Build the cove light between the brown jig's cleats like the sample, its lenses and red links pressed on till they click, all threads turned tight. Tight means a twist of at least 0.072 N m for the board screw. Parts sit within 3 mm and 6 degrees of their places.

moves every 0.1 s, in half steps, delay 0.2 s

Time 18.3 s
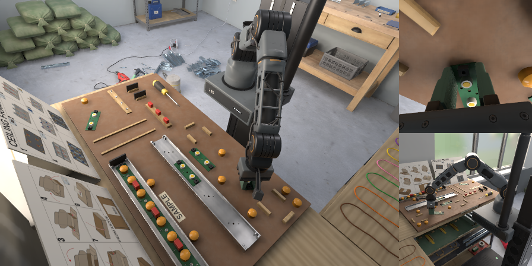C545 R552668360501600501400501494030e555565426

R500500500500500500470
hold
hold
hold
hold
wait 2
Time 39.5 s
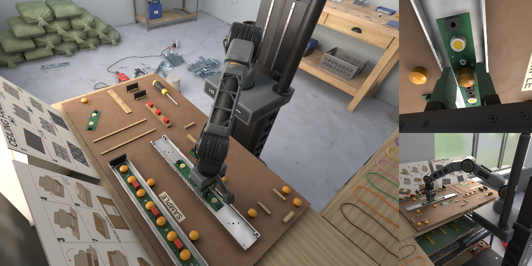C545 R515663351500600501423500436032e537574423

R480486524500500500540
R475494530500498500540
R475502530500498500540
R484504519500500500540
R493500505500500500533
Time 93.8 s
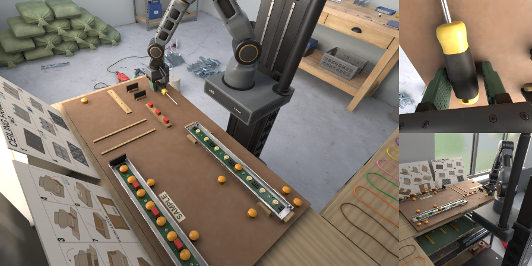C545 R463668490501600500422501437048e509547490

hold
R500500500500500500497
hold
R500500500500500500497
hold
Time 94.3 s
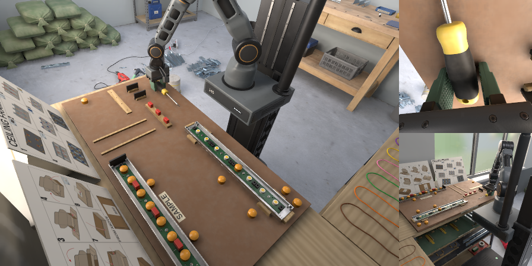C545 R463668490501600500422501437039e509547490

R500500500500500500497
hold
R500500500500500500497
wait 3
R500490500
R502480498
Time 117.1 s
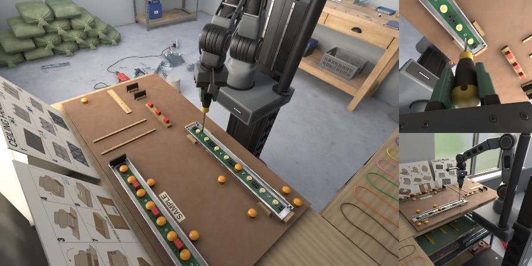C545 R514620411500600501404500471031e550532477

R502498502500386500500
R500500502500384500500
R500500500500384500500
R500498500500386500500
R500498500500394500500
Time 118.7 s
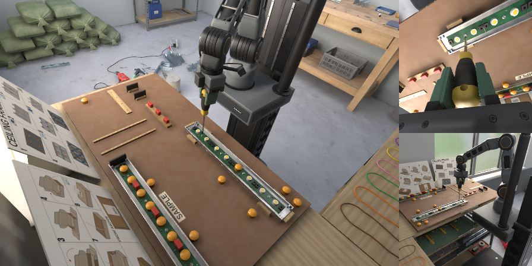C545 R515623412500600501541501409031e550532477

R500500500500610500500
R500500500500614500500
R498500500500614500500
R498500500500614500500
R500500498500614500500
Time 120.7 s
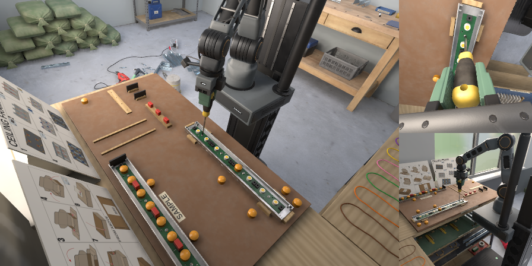C545 R514624412501600501555499583031e549532476

R500498500500566500500
R500498500500524500500
hold
R500500500
R500498500500494500500
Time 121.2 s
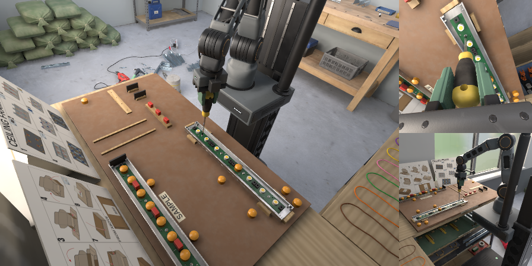C545 R514624412501600500593499536031e549532476

R500490500500468500500
R500482500500436500500
R500486500500408500500
R500496500500390500500
R500500500500384500500
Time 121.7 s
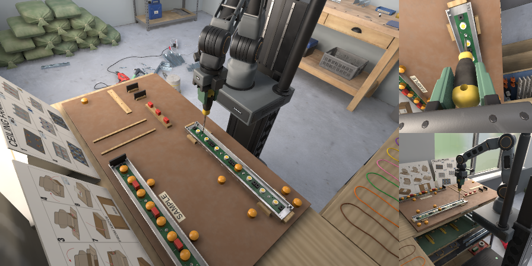C545 R514621412501600501576499565031e550532477

R500502500500382500500
R500502500500382500500
R500500500500382500500
R500500500500382500500
R500500500500382500500
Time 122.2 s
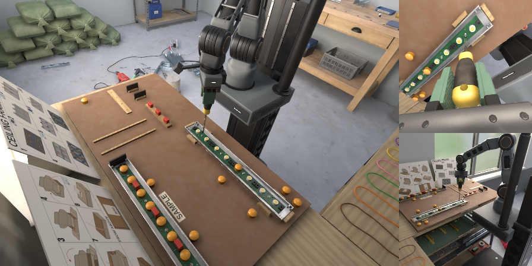C545 R514622412501600501477499597031e550532477

R500500500500382502500
R500500500500382502500
R500500500500382500500
R500500500500382500500
R500500500500382500500
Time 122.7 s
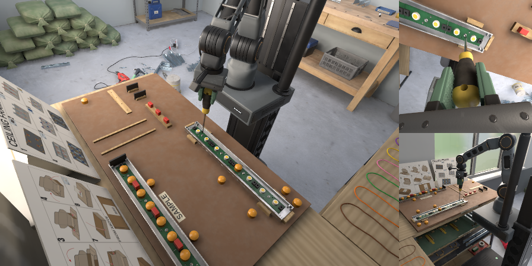C545 R514622412500600501402500522031e550532477

R500500500500380500500
R500502500500382500500
R500502500500382500500
R500500500500382502500
R500500500500382502500
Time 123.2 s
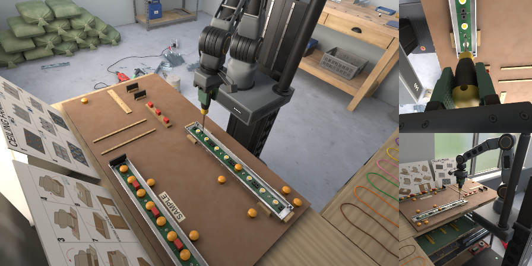C545 R514622412500600500438501421031e550532477

R500506500500382500500
R500512500500398500500
R500510500500478500500
R500502500500566500500
R500500500500606500500
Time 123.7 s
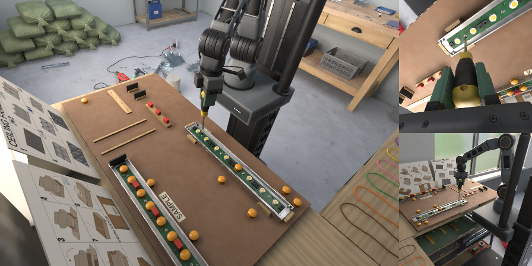C545 R514624412500600501531500405031e549532476

R500500500500614500500
R500500500500614500500
R498500500500614500500
R498500500500614500500
R498500500500614502500
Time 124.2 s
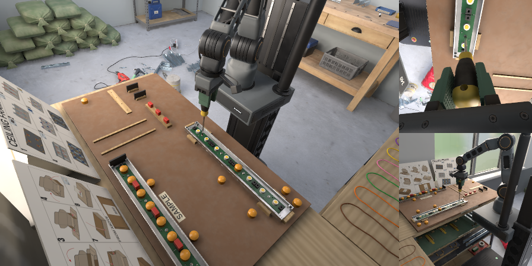C545 R515624412500600501437501422031e549532476

R500500500500616502500
R498500500500616500500
R498500502500614500500
R498500502500614500500
R500500502502616500500
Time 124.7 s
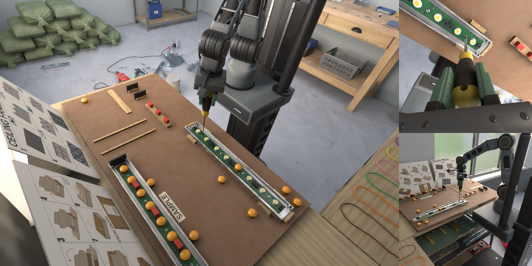C545 R514624411500600501400500509031e549532476

R500500500502614500500
R500500500500614500500
R500500502500616500500
R500500502500614500500
R500500500500614500500
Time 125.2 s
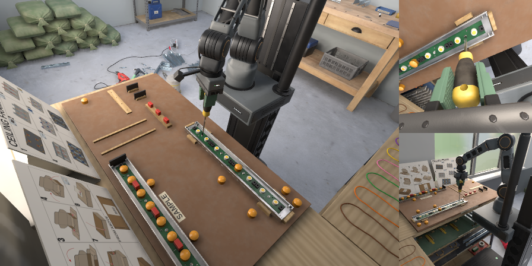C545 R514624412500600501461499592031e549532476

R500500500500614500500
R500500500500614500500
R500500500500616500500
R500500500500608500500
R500500500500566500500
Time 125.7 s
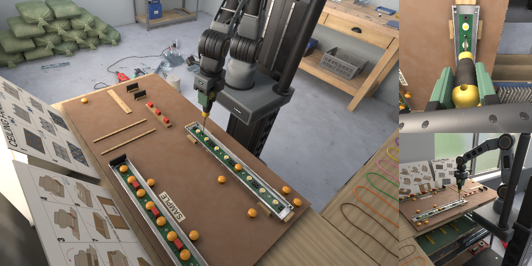C545 R514624412500600501572499570031e549532476

hold
R500500500500504500500
hold
hold
R500486500
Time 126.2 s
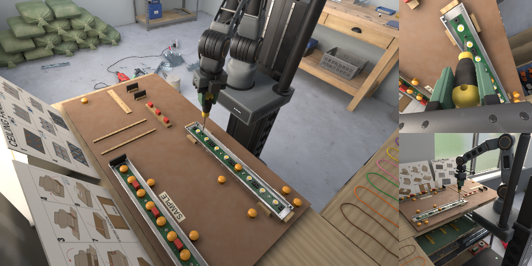C545 R514624412500600501593499535031e549532476

R500476500500492500500
R500482500500452500500
R500494500500408500500
R500500500500390500500
R500500502500386500500
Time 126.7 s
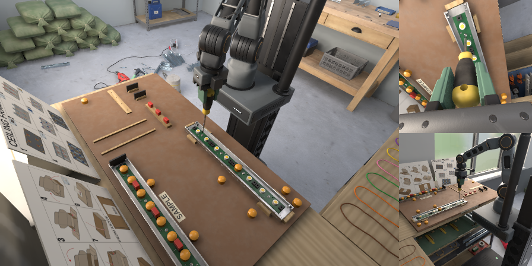C545 R514621412500600501582499558031e550532477

R500500500500386500500
R498498500500386500500
R498498500500386500500
R500498500500386500500
R500500500500384500500
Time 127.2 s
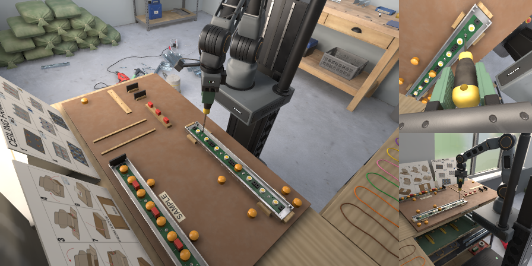C545 R514621412500600501488499599031e550532477

R500500500500384500500
R500500500502386500500
R500498500502386500500
R500498500500384500500
R500498500500386500500
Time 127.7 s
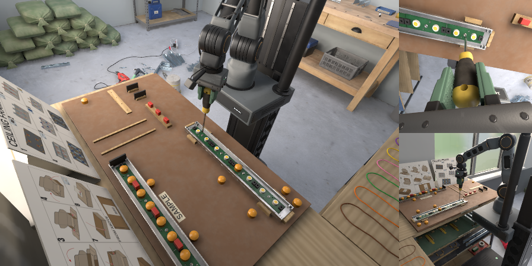C545 R514621412500600501411500546031e550532477

R500500500500386500500
R500500500500384500500
R500500500500386500500
R502498500500386500500
R502498500500384500500
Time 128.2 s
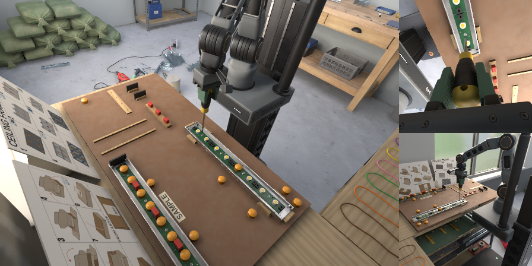C545 R514621412500600501425501434031e550532477

R500498500500386500500
R500500500500386500500
R500500500500392500500
R500498500500432500500
hold
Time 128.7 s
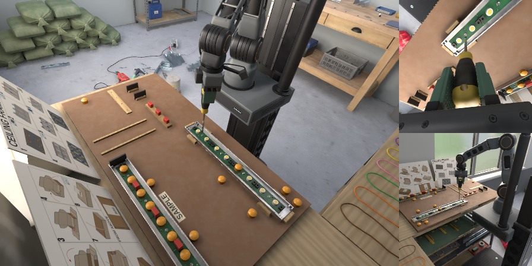C545 R515621412500600501523501403031e550532477

R500500502500496500500
hold
R500500500
hold
R500504500
R502510502
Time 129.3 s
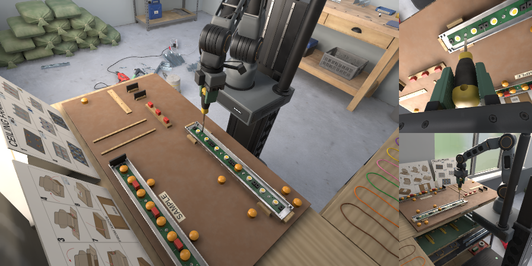C545 R515621412500600501542501409031e550532478

R502516502
R500514500500508500500
R500508500500548500500
R500502500498592500500
R500500498498610500500
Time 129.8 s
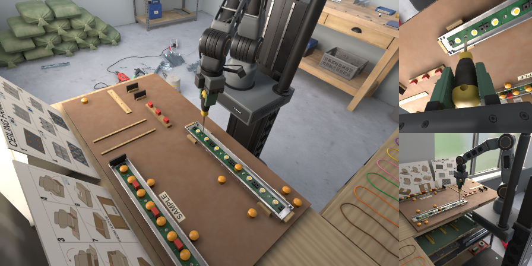C545 R515623412500600501540501408031e550532476

R500500498500612500500
R500500498502614500500
R500498498500616500500
R498498500500616500500
R498500500500614500500
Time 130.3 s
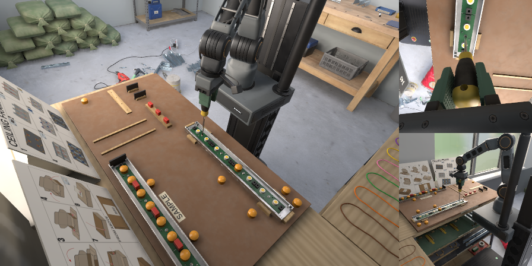C545 R515624411500600501437501422031e549532476

R498500500500614500500
R500500500500614500500
R498500500500614500500
R498500500500616500500
R498500500500616500500
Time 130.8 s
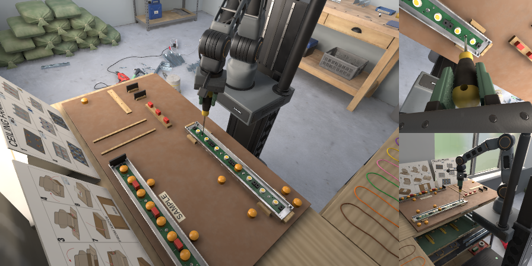C545 R515624411500600501402500519031e549532476

R500500500500616500500
R500500502500614500500
R500500502500614500500
R498498502500616500500
R498500502500616500500
